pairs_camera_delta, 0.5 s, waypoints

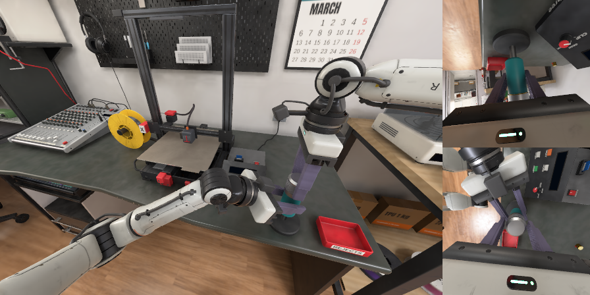R 200 98 394, 0 84 55, 28 -53 80, 62. L 208 155 434, 85 28 44, -24 -54 81, 47. Base. Camera 1199, 0 -83 -55

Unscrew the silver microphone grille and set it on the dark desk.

R: position x=+0 y=+0 z=+0 rotation rx=-0.2 ry=+52.3 rz=+34.6 | L: position x=+0 y=+0 z=-1 grip=-13 | base forward=+0 left=+0 turn_left=+0.0
